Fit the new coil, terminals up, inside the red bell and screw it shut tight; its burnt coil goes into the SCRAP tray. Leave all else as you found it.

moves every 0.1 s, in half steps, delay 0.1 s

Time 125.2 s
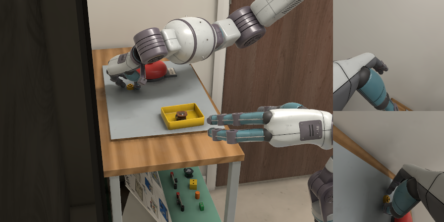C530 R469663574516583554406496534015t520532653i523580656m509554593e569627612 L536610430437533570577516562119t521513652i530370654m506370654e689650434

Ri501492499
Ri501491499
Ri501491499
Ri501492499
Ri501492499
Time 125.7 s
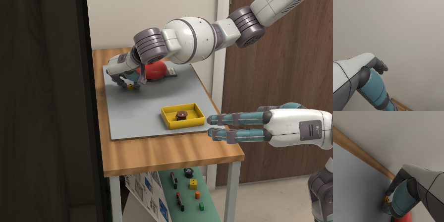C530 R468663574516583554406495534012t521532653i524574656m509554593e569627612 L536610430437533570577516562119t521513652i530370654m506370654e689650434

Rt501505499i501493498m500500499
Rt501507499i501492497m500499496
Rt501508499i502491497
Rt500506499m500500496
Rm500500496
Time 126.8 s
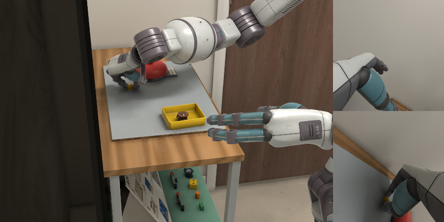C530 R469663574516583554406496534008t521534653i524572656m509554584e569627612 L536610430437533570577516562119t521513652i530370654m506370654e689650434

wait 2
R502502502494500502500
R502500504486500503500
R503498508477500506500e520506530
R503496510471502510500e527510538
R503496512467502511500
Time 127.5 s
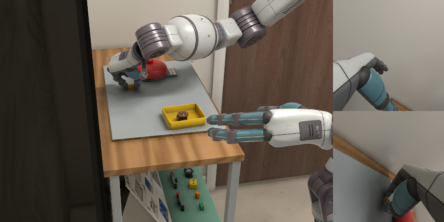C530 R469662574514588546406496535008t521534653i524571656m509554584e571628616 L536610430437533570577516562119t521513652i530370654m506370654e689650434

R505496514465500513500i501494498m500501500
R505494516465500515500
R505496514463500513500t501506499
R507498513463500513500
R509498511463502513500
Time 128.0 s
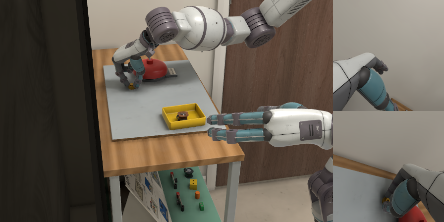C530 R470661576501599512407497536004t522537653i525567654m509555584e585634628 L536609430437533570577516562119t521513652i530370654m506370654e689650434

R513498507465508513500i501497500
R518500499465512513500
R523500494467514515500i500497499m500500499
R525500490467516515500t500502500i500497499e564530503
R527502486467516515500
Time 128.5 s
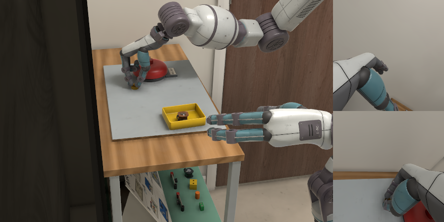C530 R473661575489598483410498544000t522540652i526564654m509555583e598640631 L536610430437533570577516562119t521513652i530370654m506370654e689650434

R527504484468514518500i500498500
R530506482470514518500
R530506480470516518500t499499501i499504501m500499510
R530508480470516520500t499502501i499503501
R530508482472514520500t499504501m500500508
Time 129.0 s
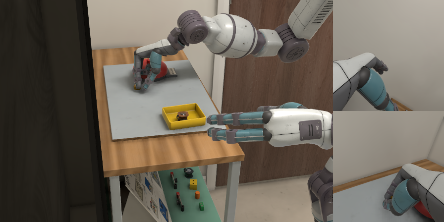C530 R480661568468584457418499558000t522541653i525564654m509554588e622651625 L536609430437533570577516562119t521513652i530370654m506370654e689650434

R519506487483510513500t500505500
Rt500506500i500499500
Rt500506500
Rt500505500
Rt500502499i500498499
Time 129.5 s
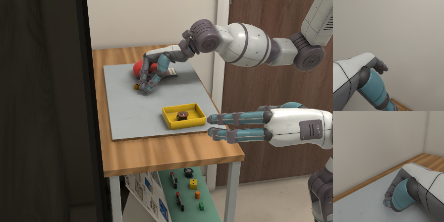C530 R483662566459577450422499562000t521548654i525566655m509554593e628653621 L536609430437533570577516562119t521513652i530370654m506370654e689650434

Rt501504499i501495499m500500498
R500494500t500503499i500496499m500500497
R500482500t500495500i499505501m500500498
R498472504502498498500t500483500i498519501m500500501
R495468510508496495500t500478500i498519500m500500503
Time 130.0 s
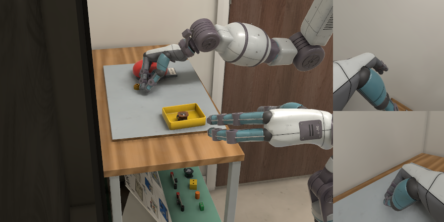C530 R483659566460577450422499562000t521546653i525567656m509554590e627653622 L536610430437533570577516562119t521513652i530370654m506370654e689650434

R493470517515492491500t500482500i498521499
R488480523521488486500m500500501
R486488529526486482500
R484490529526486482500
R486490527524486482500
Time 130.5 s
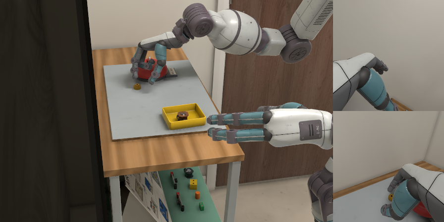C530 R481654571471587460417498556027t521525653i522591655m509554593e616648629 L536609430437533570577516562119t521513652i530370654m506370654e689650434

R488490525523488484500
R490492521519490485500
R493494515513492491500
R495496510508494495500
R500498506504498496500
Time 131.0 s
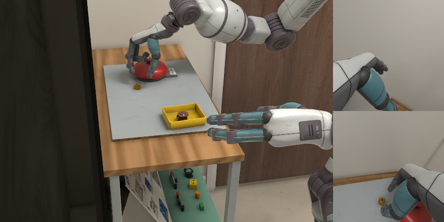C530 R479652579487596476411500546028t521525653i522592655m509554593e603639636 L536610430437533570577516562119t521513652i530370654m506370654e689650434

hold
hold
R495510492500510502500t500503500i500498500e497504488
R489520485498518502500t500507500i500495500
R489526483498522502500i500494500
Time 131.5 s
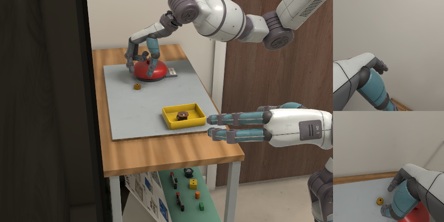C530 R479653579487596477412500548027t521525653i522591655m509554593e602639636 L536609430437533570577516562119t521513652i530370654m506370654e689650434

R489526485498522502500t500502500i500498500
R493526487498522502500t500508498i501491498m500500498
R497522492498522502500t500501500i500498500m499500500
R500520496498522502500t500504499i500495499m500500499
R502516498498520502500t500497501i500502501m500500501
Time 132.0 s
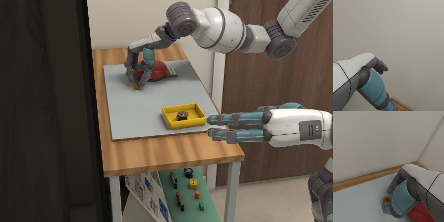C530 R476660575480595478425500567014t521534653i523583654m508554592e603645623 L536610430437533570577516562119t521513652i530370654m506370654e689650434

R502510500500514502500
R500506500
R500504500500500500500t500499500
hold
R500500502
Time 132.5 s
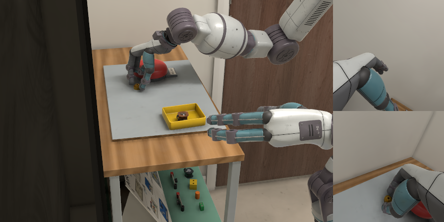C530 R476662575477595479431500572017t521532653i523584655m509554593e603646620 L536610430437533570577516562119t521513652i530370654m506370654e689650434

hold
hold
hold
Rt500504500i500496500
R502500500t500505500i500494500
Rt500505500i500494500
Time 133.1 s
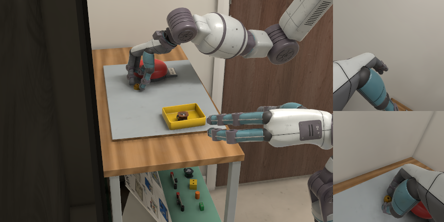C530 R476662575478595479431500572014t521534653i523582655m509554593e603646621 L536610430437533570577516562119t521513652i530370654m506370654e689650434

Rt500501500i500498500
R505500488t500507498i501492498m500500499
R510500475t501514496i502485495m500500496
R517500461t502517495i503483494
R520500455t501506499i501494499m500500496e499506482
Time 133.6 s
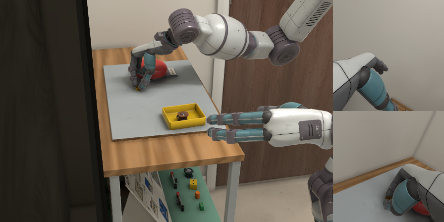C530 R478662572477595479431500572000t522545651i525570653m509554590e604647619 L536610430437533570577516562119t521513652i530370654m506370654e689650434

R520502451t500501500i500499500m500500496
R520500453t499490503i498511503m500500503
R520500453i498511503m500500503
R519498457m500501504
R512500471m500500503
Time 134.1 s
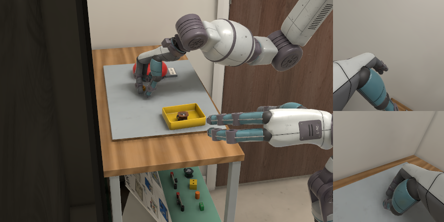C530 R483662559477595479431500572004t522541653i524576655m509554590e605649613 L536610430437533570577516562119t521513652i530370654m506370654e689650434

hold
hold
hold
R500482500t500497500i500503500
R502466500500502502500t500493500i499506500
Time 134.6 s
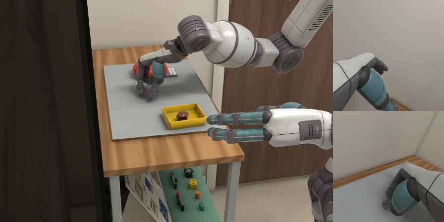C530 R484662557478595479431500572006t522539653i523577655m509554593e605650610 L536610430437533570577516562119t521513652i530370654m506370654e689650434

R502462506497508508500t500490500i499509500
R505472512495516514500t500489500i499511500
R507486519494522520500t500492500
R507496519492526523500
R507502519492528523500e543516489
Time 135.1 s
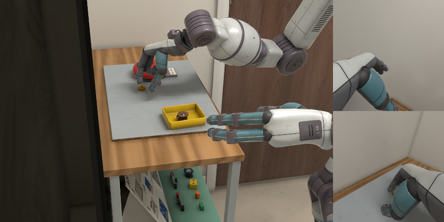C530 R485654560461590479443495582026t521526653i522591655m509554593e610652608 L536610430437533570577516562119t521513652i530370654m506370654e689650434

R507502519492530525500e541514487
R506502521492530525500e541516483
R509506519492528525500e540516477
R507502519492528525500e536514475
R505502518492530525500e530510478
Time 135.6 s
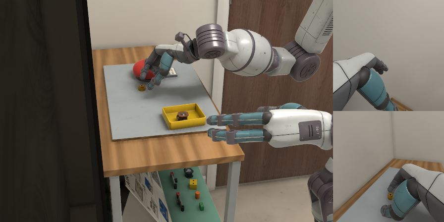C530 R485654565438577485466491594027t521525653i522591655m509554593e619656604 L536610430437533570577516562119t521513652i530370654m506370654e689650434

R505504516492530525500e512502501
R505506516492528523500e505500506
R505508514492528523500e511504487
R503512508492528523500e503504486
R504518500492526523500e492500495
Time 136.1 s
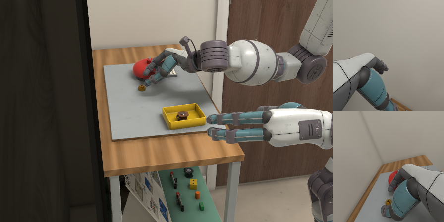C530 R486654570420560498494495600027t521525653i522591655m509554593e624657602 L536609430437533570577516562119t521513652i530370654m506370654e689650434

R502518498492524521500e493500487
R500514498495518516500
R500512498497512508500
R500508500500506504500
hold
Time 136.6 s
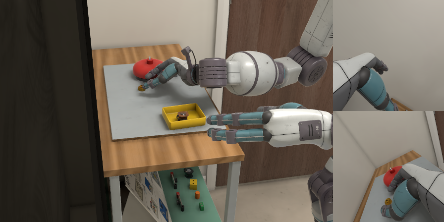C530 R486658571412547510511500599027t521525653i522591655m509554593e623658598 L536610430437533570577516562119t521513652i530370654m506370654e689650434

hold
R492508505t500502500i500497500
R483518509i500498499
R481522511t501510499i501490498m500500498
R485522509t500501500i500498500m500501500
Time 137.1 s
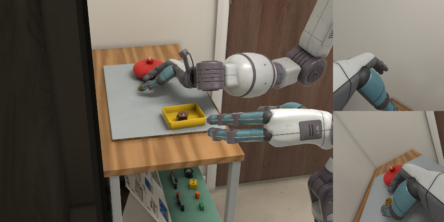C530 R484660572412547510511499599024t522527653i522588654m509554593e622657598 L536610430437533570577516562119t521513652i530370654m506370654e689650434

R490518505t500502501i500499501m500500501
R494512502t500509499i501492499m500500499
R496506500t499500500i500499500m500500501
R498506500t499499500i499502500
Rt499495501i499505501m500500501
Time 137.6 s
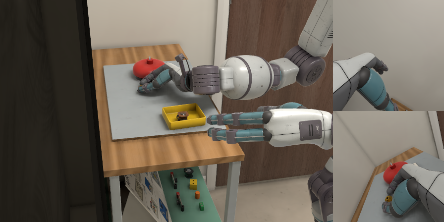C530 R481664573412547510511500599016t522533653i523584654m509554593e621657598 L536610430437533570577516562119t521513652i530370654m506370654e689650434

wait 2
Rt499497500
Rt499502500i500498500
R498504498t499506500i500495500
R500506498t499505500
Rt499505500i501495500
Rt498505500i501495500
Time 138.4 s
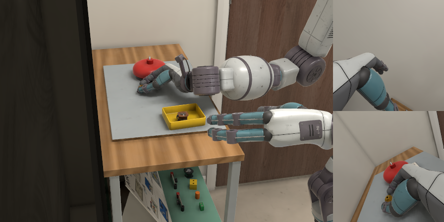C530 R482664572412547510511500599013t523534654i523582655m509554593e621657597 L536610430437533570577516562119t521513652i530370654m506370654e689650434

Rt498506500i501494500
Rt497507499i500495500
Rt498504499i500498500
Rt498507498i501496499m500500499
Rt498510497i501493497m500499496
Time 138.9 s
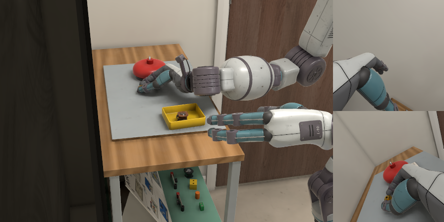C530 R482664572412546509511500599009t524536654i523577656m509554593e621657597 L536610430437533570577516562119t521513652i530370654m506370654e689650434

hold
Rt498511497i501492498m500500496
Rm500500496
Rm500500496
hold
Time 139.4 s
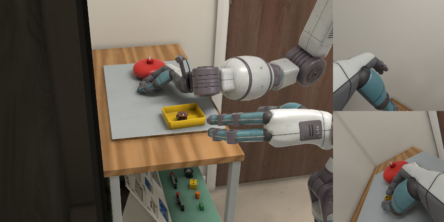C530 R482664573412546510511500599008t524537654i524577655m509554588e621657597 L536610430437533570577516562119t521513652i530370654m506370654e689650434

R498502502500500498500t498509498m500500496
R496500500499500490500i501493498m500500496e486496503
R496496500497500482500t498508498e471492510
R492494501498500472500m500501498
R490492503497500466500t498507498i501493498
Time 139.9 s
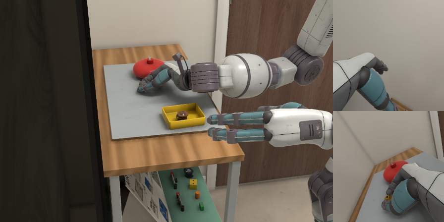C530 R481664573415552509511500599007t524538654i524577655m509554582e619656598 L536609430437533570577516562119t521513652i530370654m506370654e689650434

R490490501497498464500m500501500e457490483
R490490501497496464500t498506499i500495499m500500501e455488488
R490492503497488466500t499505499m500500502
R490492503499482468500m500500503
R490494503500480470500t501505499
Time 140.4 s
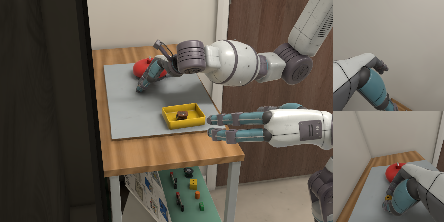C530 R480663573438579503505500600008t522538654i523578655m509555582e607653596 L536610430437533570577516562119t521513652i530370654m506370654e689650434

R490494503500478470500m500500502
R490496503502476472500
R490496501502476474500
R492498501504476474500
R492498501504474474500e464480523
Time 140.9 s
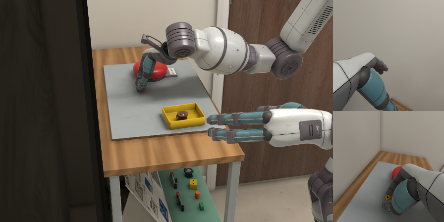C530 R478662573459591495487500599008t522538654i523578655m509555585e600650599 L536609430437533570577516562119t521513652i530370654m506370654e689650434

R490498499506474474500
R490498499506474474500
R490500497508474475500
R490500495510474477500
R492500495510474477500
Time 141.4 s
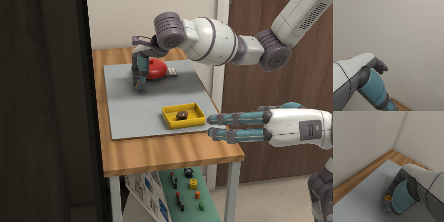C530 R477662573484599494464500593008t522538654i523577655m509555585e591645604 L536609430437533570577516562119t521513652i530370654m506370654e689650434

R492500495512474477500
R493502493512474479500
R493502493514474479500
R493504493516476477500
R493504491516476477500e463472505
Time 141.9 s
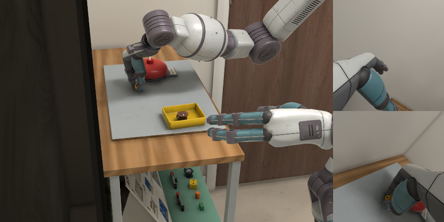C530 R476662572508599507440499580008t522538654i523577655m509555585e579638606 L536610430437533570577516562119t521513652i530370654m506370654e689650434

R495504492518478479500
R495502492520480480500
R497502492517484483500
R496502494513488487500
R498500498507494493500
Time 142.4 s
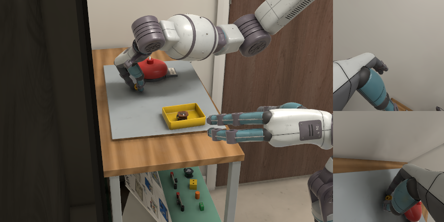C530 R475662571523594524428500569005t523539653i524575655m509555585e572632606 L536610430437533570577516562119t521513652i530370654m506370654e689650434

Rt499502500
R500500500
Rt499499501i500501501m500500508
Rt499502500i500498501
Rt499504500i500497501
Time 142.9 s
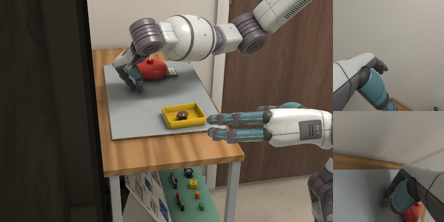C530 R475662571525593528426500567000t522543653i524573654m509554587e571631605 L536609430437533570577516562119t521513652i530370654m506370654e689650434

Rt500505500i501495500
R500500500t500499500i500498500
R500490500t500494500i499506499
R500476500t500490500i499512499e503504490
R502468504496496504500t500489500i499513499e510510499
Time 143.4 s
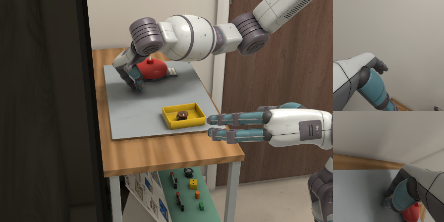C530 R475662571525593528426500567000t521544653i524571655m509555593e571631605 L536610430437533570577516562119t521513652i530370654m506370654e689650434

R507472507491490507500t500492500i499508500e520512520
R509478515487484511500
R511482519481482513500
R511488519481482513500
R509488517485484511500
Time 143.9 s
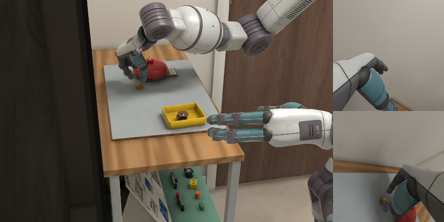C530 R476655573516597520419500559015t521533653i523583655m509555593e577634611 L536609430437533570577516562119t521513652i530370654m506370654e689650434

R507490511489488509500
R504496506492492505500
R502498502
hold
hold
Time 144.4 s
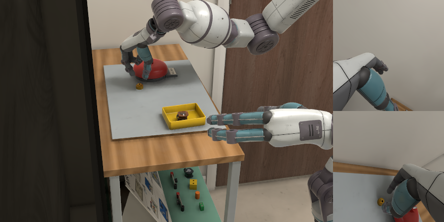C530 R477653575507599512414500550015t521533653i523583655m509555593e584636619 L536610430437533570577516562119t521513652i530370654m506370654e689650434

hold
Rt500499500i500502500
Rt500491502i499511502
Rt499476502i498527502
Rt501466501i499536499
Rt501466498i500533496
